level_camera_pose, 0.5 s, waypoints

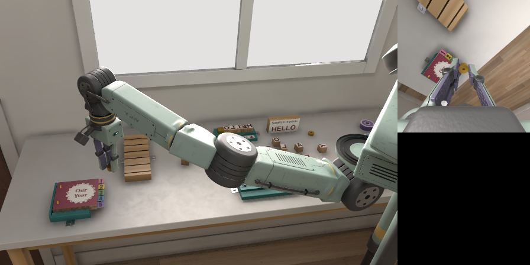R -230 662 771, 1 100 0, 79 0 -62, 19. Base. Camera 815, 1 58 81, 100 -2 0
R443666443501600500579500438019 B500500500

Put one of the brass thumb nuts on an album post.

R438675440500600500596500526000
